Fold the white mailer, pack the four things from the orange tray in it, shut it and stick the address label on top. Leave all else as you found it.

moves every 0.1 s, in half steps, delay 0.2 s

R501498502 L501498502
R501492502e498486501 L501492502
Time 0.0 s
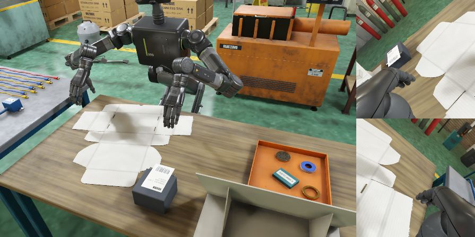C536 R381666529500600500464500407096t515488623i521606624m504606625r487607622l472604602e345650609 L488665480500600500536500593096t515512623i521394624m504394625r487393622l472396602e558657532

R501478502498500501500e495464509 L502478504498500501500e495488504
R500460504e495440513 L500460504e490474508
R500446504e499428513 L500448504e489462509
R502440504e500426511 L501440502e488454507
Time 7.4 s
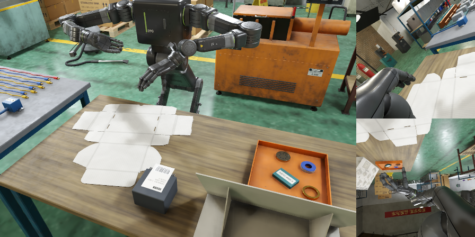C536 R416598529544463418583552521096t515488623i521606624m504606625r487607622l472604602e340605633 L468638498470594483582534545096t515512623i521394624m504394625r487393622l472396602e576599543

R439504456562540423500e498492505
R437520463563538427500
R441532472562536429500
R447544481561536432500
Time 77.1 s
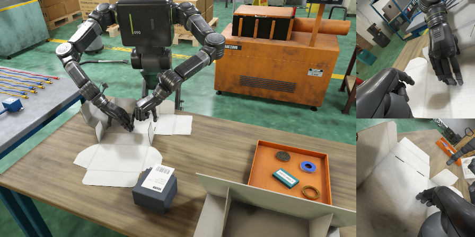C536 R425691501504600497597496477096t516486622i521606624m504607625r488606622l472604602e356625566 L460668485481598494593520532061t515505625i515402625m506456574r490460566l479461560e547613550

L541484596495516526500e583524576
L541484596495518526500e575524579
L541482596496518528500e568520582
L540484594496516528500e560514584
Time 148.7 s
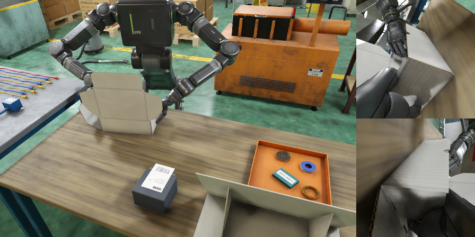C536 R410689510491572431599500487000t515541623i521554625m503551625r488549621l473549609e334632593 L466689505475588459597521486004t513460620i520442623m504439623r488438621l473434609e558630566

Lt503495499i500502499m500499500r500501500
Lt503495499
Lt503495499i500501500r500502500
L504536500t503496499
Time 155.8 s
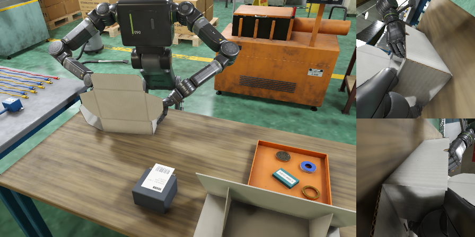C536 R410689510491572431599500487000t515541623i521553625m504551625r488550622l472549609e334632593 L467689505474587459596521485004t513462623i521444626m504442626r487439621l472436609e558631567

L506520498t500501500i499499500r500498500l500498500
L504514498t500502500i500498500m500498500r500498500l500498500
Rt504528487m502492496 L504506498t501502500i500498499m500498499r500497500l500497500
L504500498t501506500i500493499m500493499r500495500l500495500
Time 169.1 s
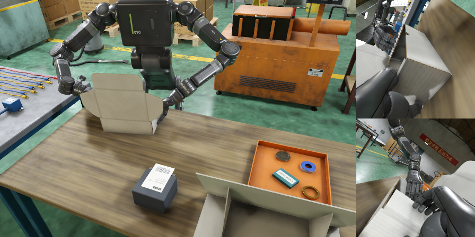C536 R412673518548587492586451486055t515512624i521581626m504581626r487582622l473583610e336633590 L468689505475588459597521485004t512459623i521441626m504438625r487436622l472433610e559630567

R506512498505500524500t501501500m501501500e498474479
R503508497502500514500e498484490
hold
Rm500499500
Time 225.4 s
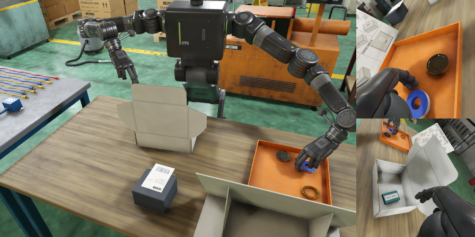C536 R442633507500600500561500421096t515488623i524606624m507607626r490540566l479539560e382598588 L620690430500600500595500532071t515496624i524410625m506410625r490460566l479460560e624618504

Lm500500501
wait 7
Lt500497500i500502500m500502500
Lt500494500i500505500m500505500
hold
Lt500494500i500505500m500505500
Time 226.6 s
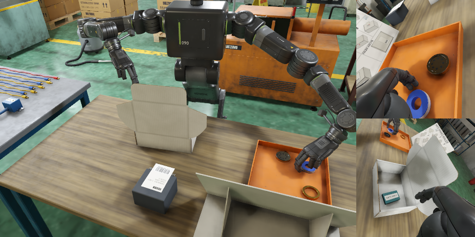C536 R442633507500600500561500421096t515488623i524606624m507607626r490540566l479539560e382598588 L620690430500600499595500532067t515495624i524412625m507411625r490460566l479460560e624618504

Lt500495500i500505500m500505500
Lt500495500i500505500m500505500
Lt500495500i500505500m500505500
Lt500495500i500505500m500505500
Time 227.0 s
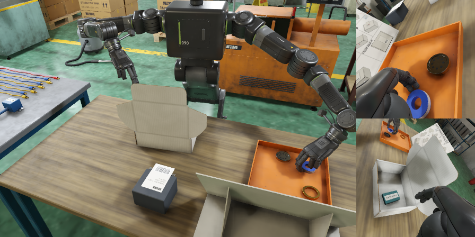C536 R442633507500600500561500421096t515488623i524606624m507607626r490540566l479539560e382598588 L620690430500600500595500532057t515490624i524419625m507417625r490460566l479460560e624618504

Lt500495500i500505500m500505500
Lt500495500i500505500m500505500
Lt499500500i500505500m500499500
Li500505500m500499500
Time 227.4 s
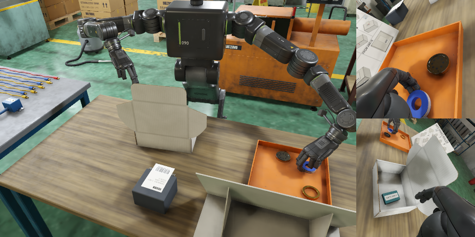C536 R442633507500600500561500421096t515488623i524606624m507607626r490540566l479539560e382598588 L620690430500600500595500532050t515487624i524423626m507422625r490460566l479460560e624618504

Lt500494500i500503500m500503500l500500499
Lt501486499i499505499m500507499r500500497l500500497
L502498504t502480497i499508498m499509498
L502476504r500500497l501500497
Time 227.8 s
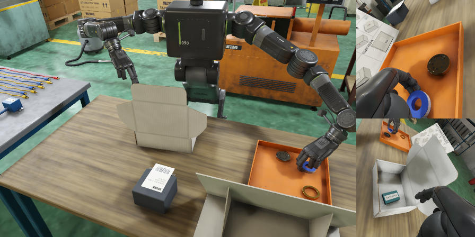C536 R442633507500600500561500421096t515488623i524606624m507607626r490540566l479539560e382598588 L620690430500600500595500532048t515487624i524424626m507422625r490460565l479460559e624618504

L501446502t502481497i499510498m500510498r500500497l501499498
L498412501l501499498e538454515
L494394502r500500497l500500498e538446519
L477392514501502502500
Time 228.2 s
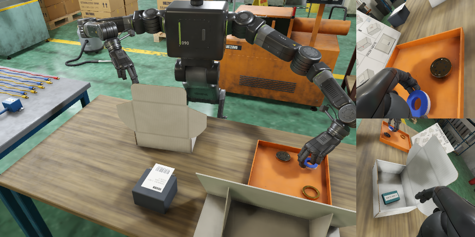C536 R442633507500600500561500421096t515488623i524606624m507607626r490540566l479539560e382598588 L620680430500600500595500532046t515485624i524425625m506423625r491460561l479460555e630613507

L454406525501504502500r499500497l500500498
L428432536500504500500
L410460543500506500500
L401478549501508502500t502482497r500499499l500499498
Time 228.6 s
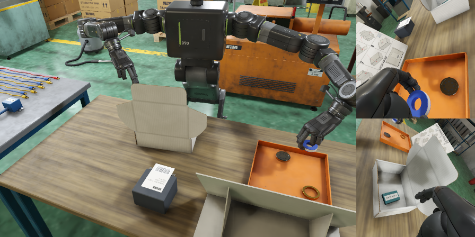C536 R442633507500600500561500421096t515488623i524606624m507607626r490540566l479539560e382598588 L611661434501600500595500530046t515485624i524425625m507423625r490460558l479460553e638604514

L399484550501508502500
L397484550501506502500
L397484550500506500500r500499499e503490503
L397484550500508500500e498490496
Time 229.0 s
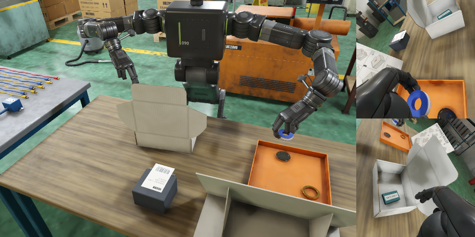C536 R442633507500600500561500421096t515488623i524606624m507607626r490540566l479539560e382598588 L590658444500600500597500525046t515485624i524425625m507423625r490459557l478459551e641603518

L397484550501508502500
L397484550501508502500t501482497r500498499
L399484550501506502500
L399486548500506500500
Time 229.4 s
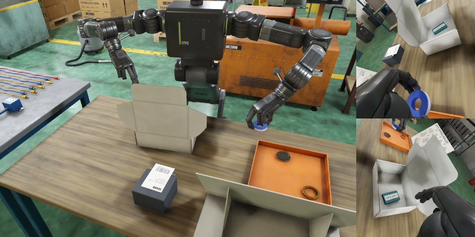C536 R442633507500600500561500421096t515488623i524606624m507607626r490540566l479539560e382598588 L568655455500600500598500520046t515485624i524425625m507423625r490458556l478459551e640602516

L397488549500508500500
L398494546501508502500e463506457
L394500543501508502500
L394508537500508500500
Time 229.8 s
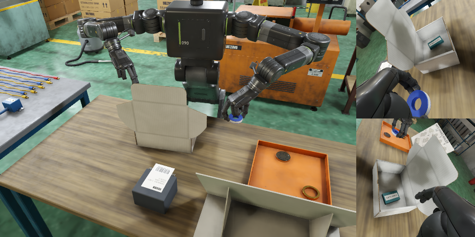C536 R442633507500600500561500421096t515488623i524606624m507607626r490540566l479539560e382598588 L546653464500600500599500515046t515485624i524425625m507423625r490457556l478459551e634603509

L394512532500506500500
L392514533501506502500
L394516532501506502500e423516449
L394518532500508500500e415514450
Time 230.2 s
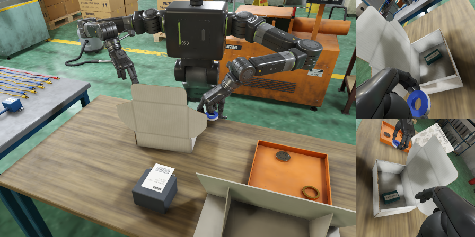C536 R442633507500600500561500421096t515488623i524606624m507607626r490540566l479539560e382598587 L524655471500600500600500510046t515485624i524425625m507423625r490457556l478459551e621607497

L396518531498508501500e411516456
L404530528498506501500
L415546526498506501500
L443568519
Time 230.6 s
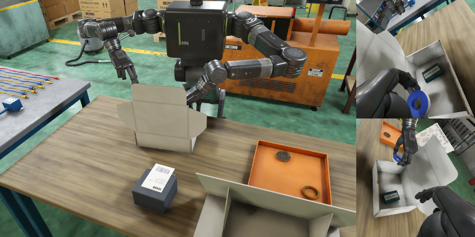C536 R442633507500600500561500421096t515488623i524606624m507607626r490540566l479539560e382599587 L501660477501600500600499505046t515485624i524425625m507423625r490457556l478459551e602611488

L471582509
L493592505501500502500
L501590502
L503572501e494530511
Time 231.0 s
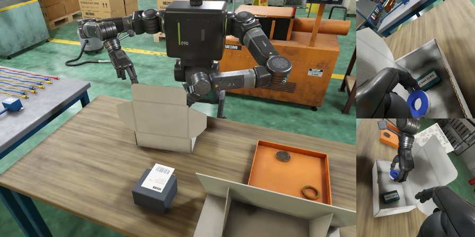C536 R442633507500600500561500421096t515488623i524606624m507607626r490540566l479539560e382599587 L493677480501600500600499503046t515485624i524425625m507423625r490457556l478459551e594621487

L503548501
L503528501
L503518501
L502510499
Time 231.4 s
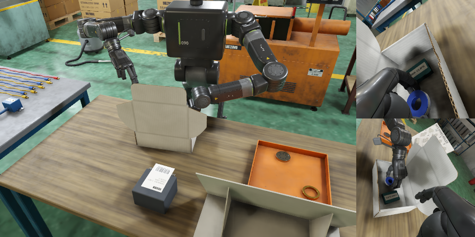C536 R442633507500600500561500421096t515488623i524606624m507607626r490540566l479539560e382598588 L493689480500600501600500503046t515485624i524425625m507423625r490457556l478459551e592626489

L503506501
hold
hold
hold
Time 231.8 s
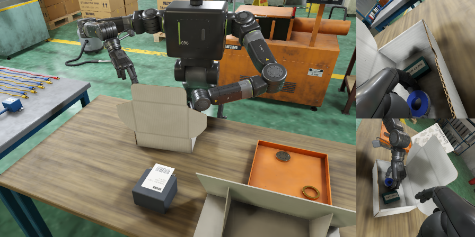C536 R442633507500600500561500421096t515488623i524606624m507607626r490540566l479539560e382598588 L493690480500600500600500503046t515485624i524425625m507423625r490457556l478459551e592627490

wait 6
Lt501486498i499507499m500507498
Lt500495500i500502500m500502500
Lt500501500i500499500m500499500
Lt500501500i500499500m500499500
Lt500501500i500498500m500498500
Lt500502500i500497500m500497500
Lt500505500i500492500m500494500r500501501l500501501
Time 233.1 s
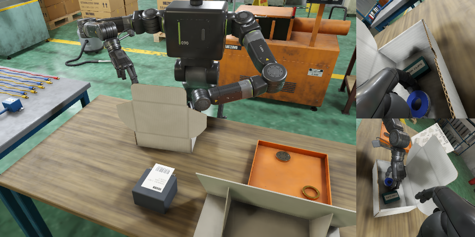C536 R442633507500600500561500421096t515488623i524606624m507607626r490540566l479539560e382598588 L493690480500600500600500503050t515488624i524424625m507422625r490457556l478459551e592627490

Lt500512500i500485500m500487500r500501502l501502503
Lt500512499i499485499m500487500r500502506l500502505
Lt500507500i499489499m500488500r500501504
Lt500499500i500499500r500501506
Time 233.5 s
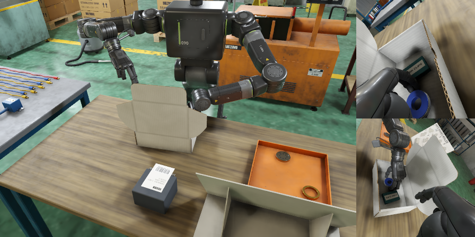C536 R442633507500600500561500421096t515488623i524606624m507607626r490540566l479539560e382598588 L493690480500600500600500503068t515495625i524412625m507413625r490458558l479460553e592627490

L500496500i500503500r500501505l501500502
L500488500i500504500r500501503
L500460500i500503500m500499500r500500502l501500502
L502430499m500504501l500500502
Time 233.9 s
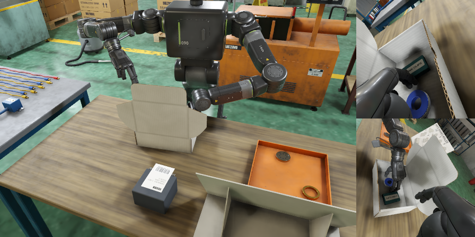C536 R442633507500600500561500421096t515488623i524606624m507607626r490540566l479539560e382598588 L493690480500600500600500503075t515497624i523408625m507405625r490460565l479461557e592626490

L503414501m500505500
L503410501m500505500
L503412501l500500501e505454485
L508418499500498500500e508454488
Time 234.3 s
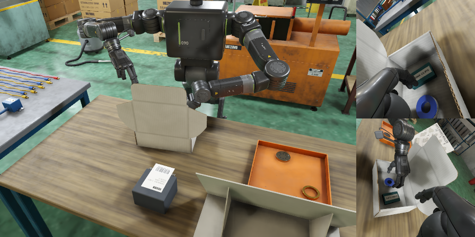C536 R442633507500600500561500421096t515488623i524606624m507607626r490540566l479539560e382598588 L493676480500600500600500503072t515497624i523410625m506409625r490460566l479461559e594619487

L539440490500486500500
L573466479500470500500
L593478473500462500500
L593480475500462500500
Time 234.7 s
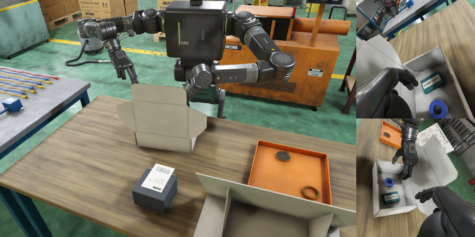C536 R441633507500600500561500421096t515488623i524606624m507607626r490540566l479539560e382598588 L498661478500600500600500510071t515497624i523411625m506410625r490460566l479461560e602612488

L592480476502462499500
L590480476502464499500
L591480474500462500500
L589482475500462500500e566474546
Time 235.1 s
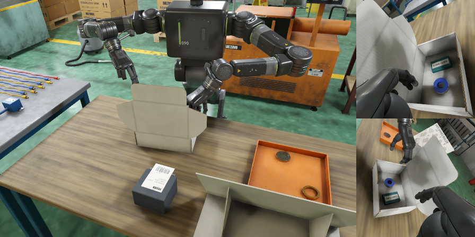C536 R442633507500600500561500421096t515488623i524606624m507607626r490540566l479539560e382598588 L517657473500600500593500537071t515497624i523411625m506410625r490460566l479461560e619609496

L590482472499462498500
L589482470499462498500
L587486460500462500500
L584494451502464499500
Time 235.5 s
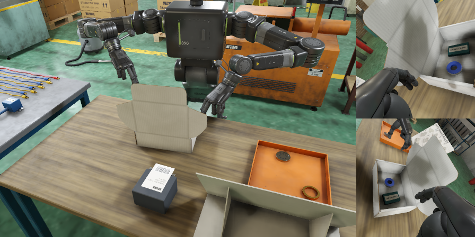C536 R442633507500600500561500421096t515488623i524606624m507607626r490540566l479539560e382599588 L536654467500600500579500562071t515497624i523411625m506410625r490460566l479461560e632604507

L581502439502464499500
L577506430500462500500
L578510425499462498500
L577510423499462498500
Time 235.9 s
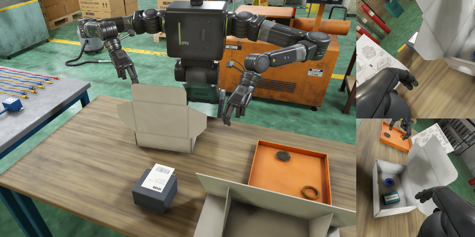C536 R442633507500600500561500421096t515488623i524606624m507607626r490540566l479539560e382599588 L556653455499600500556500583071t515497624i523411625m506410625r490460566l479461560e638602514

L576510422500462500500
L574510422500462500500e495496493
L574512422499464498500
L574510422497464499500
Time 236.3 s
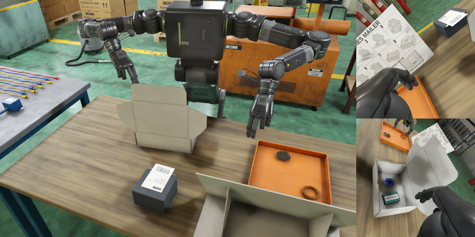C536 R442633507500600500561500421096t515488623i524606624m507607626r490540566l479539560e382598588 L573656438499600501531499595071t515497624i523411625m506410625r490460566l479461560e638602515

L575512424499462498500
L575510424499462498500
L574510422499462498500
L574510422498462501500
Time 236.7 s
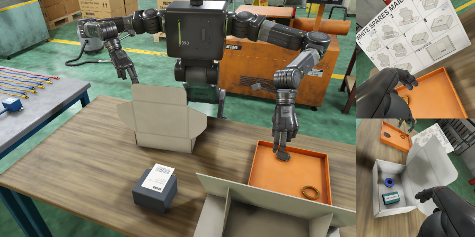C536 R442633507500600500561500421096t515488623i524606624m507607626r490540566l479539560e382598588 L587658424500600501508499600071t515497624i523411625m506410625r490460566l479461560e635604511

L572514423498464501500
L569522426497464499500e457510459
L556548441499470498500e454516462
L541566457499480498500e457524470
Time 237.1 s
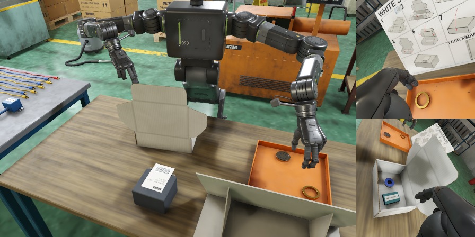C536 R442633507500600500561500421096t515488623i524606624m507607626r490540566l479539560e382598588 L603661408499600501481499598071t515497624i523411625m506410625r490460566l479461560e628606503

L520552479499490498500
L506518493
hold
hold
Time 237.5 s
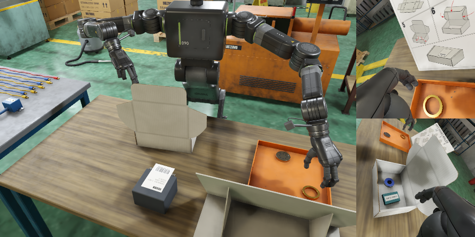C536 R442633507500600500561500421096t515488623i524606624m507607626r490540566l479539560e382598588 L611672400499600501468499595071t515497624i523411625m506410625r490460566l479461560e622609499

hold
hold
hold
hold
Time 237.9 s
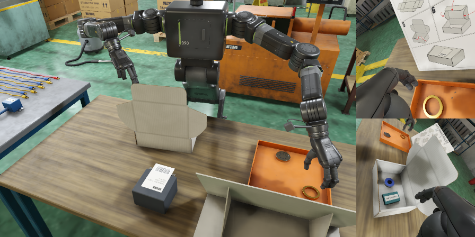C536 R442633507500600500561500421096t515488623i524606624m507607626r490540566l479539560e382598588 L610672400500600500468499595071t515497624i523411625m506410625r490460566l479461560e622609499

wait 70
L499502503
L500526500
L499552498
L499564498
L500558500
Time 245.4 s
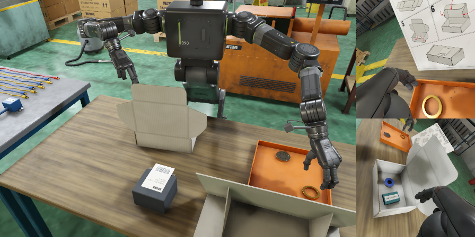C536 R442633507500600500561500421096t515488623i524606624m507607626r490540566l479539560e382598588 L611676400500600501468499595071t515497624i523411625m506410625r490460566l479461560e620612498

L500544500
L501534502
L499524503
L501514502
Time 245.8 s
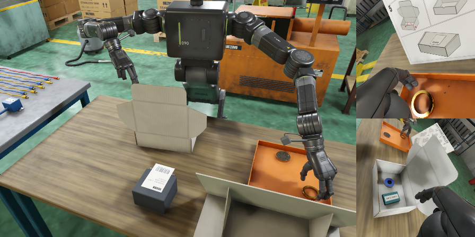C536 R442633507500600500561500421096t515488623i524606624m507607626r490540566l479539560e382598588 L610687400500600501468499595071t515497624i523411625m506410625r490460566l479461560e617617497

L500504500
hold
hold
L499502503500500500500m500499501
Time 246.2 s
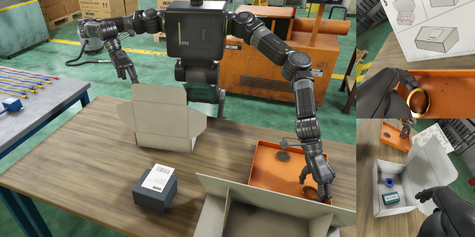C536 R442633507500600500561500421096t515488623i524606624m507607626r490540566l479539560e382598588 L610690400500600500468500595071t515497624i523411625m506411625r490460566l479461560e616618497

hold
hold
L501502502m500498501
hold
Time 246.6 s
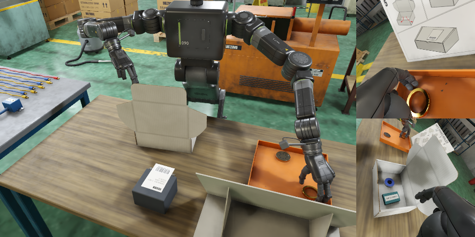C536 R442633507500600500561500421096t515488623i524606624m507607626r490540566l479539560e382598588 L610690400500600500468501595071t515497624i523411625m506411625r490460566l479461560e616618497

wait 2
Lt500495500i500507500m500505500
hold
Lt500495500i500506500
Lt500495500i500506500m500505500
Lt500495500i500506500m500505500
Lt500495500m500505500
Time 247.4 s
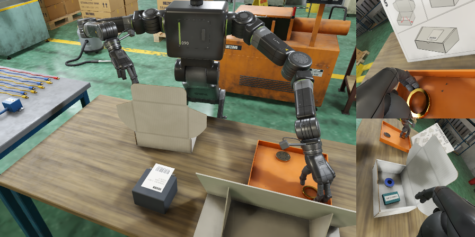C536 R442633507500600500561500421096t515488623i524606624m507607626r490540566l479539560e382598588 L611690399500600500468501595060t515491624i523418625m506414625r490460566l479461560e616618497

Lt500495500i500499500m500505500
Lm500505500
Lt501500500m500505500
Lt500501500m500505500
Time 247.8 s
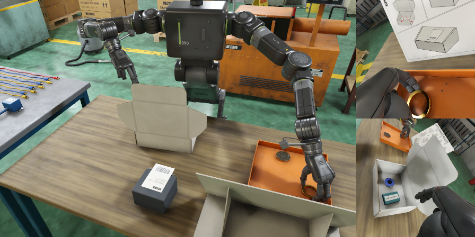C536 R442633507500600500561500421096t515488623i524606624m507607626r490540566l479539560e382598588 L610690400500600500468500595053t515488624i523421625m506419625r490460566l479461560e616618497

Lt500497500i500501500m500501500
Lt500489499i500505500m500503499r500500498l500500498
Lt501482498i500508500m500506499r500500497l501500497
Lt501482498i499507500m500507499
L501488502t501482497i499509499m500510498r500500497l501499497
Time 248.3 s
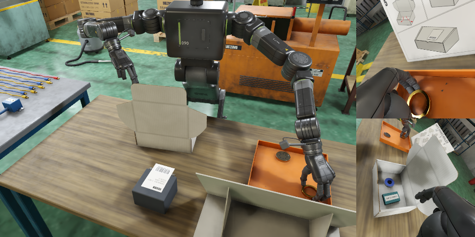C536 R442633507500600500561500421096t515488623i524606624m507607626r490540566l479539560e382598588 L610690400500600500468500595049t515486624i524422625m506421625r490460564l479461558e616618497

L500462500r500500497
L500428500m500511498l500500498
L499398503r499500497l500500498e531454507
L489390511500504500500e535450512
